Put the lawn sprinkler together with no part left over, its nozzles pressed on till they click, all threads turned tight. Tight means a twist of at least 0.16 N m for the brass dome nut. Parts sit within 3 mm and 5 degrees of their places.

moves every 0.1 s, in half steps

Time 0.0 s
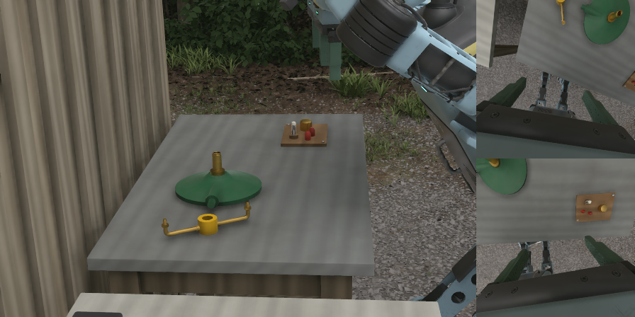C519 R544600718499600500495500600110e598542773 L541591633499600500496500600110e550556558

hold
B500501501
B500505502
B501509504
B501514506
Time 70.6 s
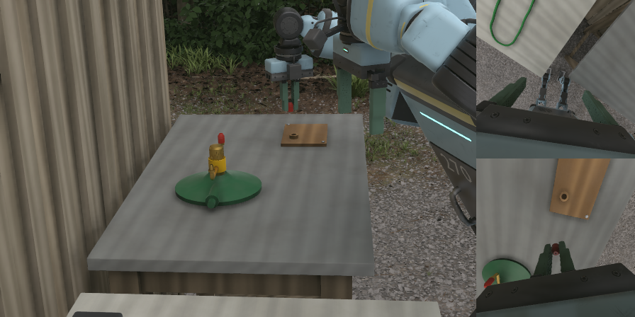C519 R525639730500600500595500531015e599609727 L543591550499600500473500596110e570556479

R443486404
R443490404
R443494404
R445496404
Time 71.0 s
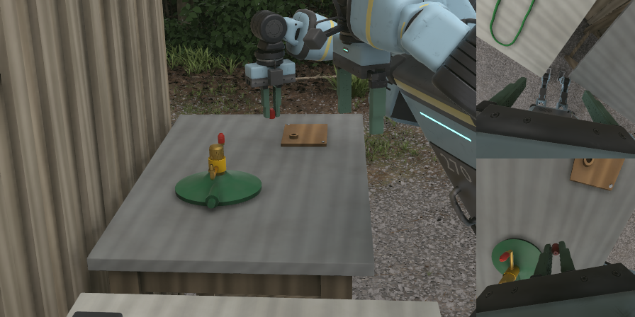C519 R514638712500600500595500531015e585606728 L543591550499600500473500596110e570556479

R443498404500500500500
R443500404
R443500404
R445500404
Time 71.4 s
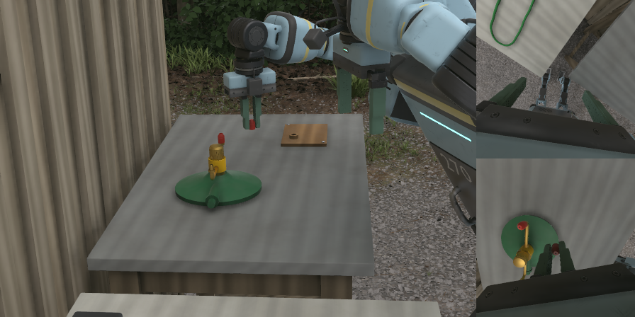C519 R500637688500600500595500531015e567601725 L543591550499600500473500596110e570556479

R445500404
R443500404
R443500404e412478453
R445500406e417478448
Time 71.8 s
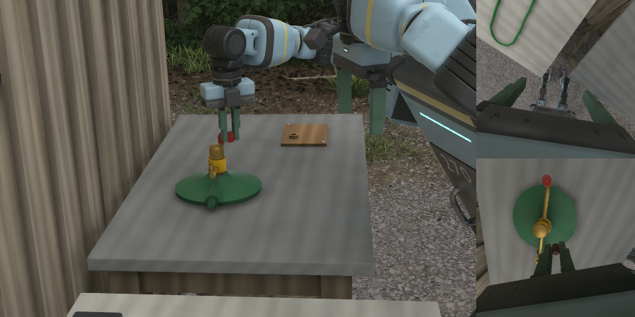C519 R489637670500600500595500531015e549595716 L543591550499600500473500596110e570557479

R450500415e428480449
R457502428e442478452
R470508451e461490466
R484508474
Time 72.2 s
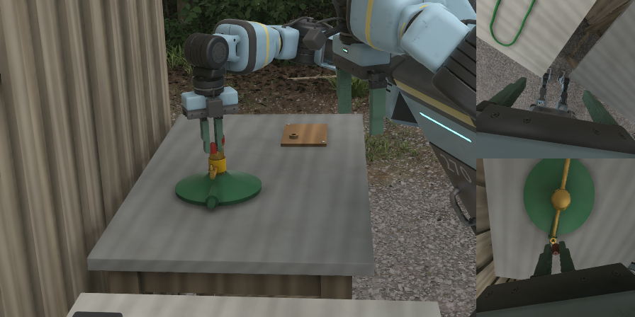C519 R479638654500600500595500531015e536592706 L543592549499600500473499596110e570557479

R495510491
R498506498
hold
hold
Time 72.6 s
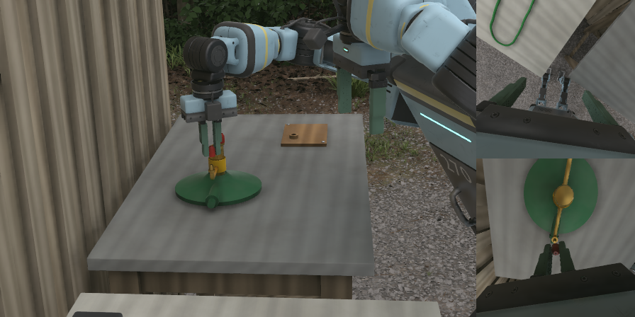C519 R479639653500600500595500531015e535592705 L543591550499600500473499596110e570557479

R498516500
R496530500
R498530500
R500524502
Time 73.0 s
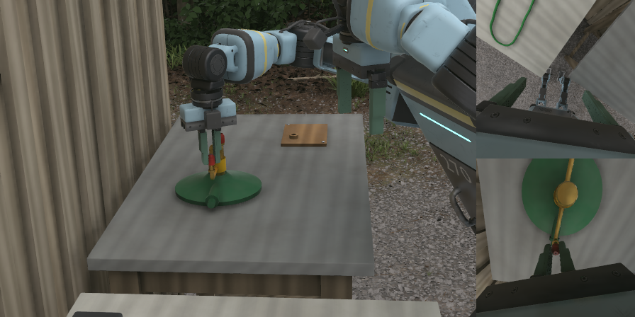C519 R478644653500600500595500531015e534593705 L543591550499600500473499596110e570557479

R500522500502500500500
R500520498
R500524498502500498500
R500528498502500498500
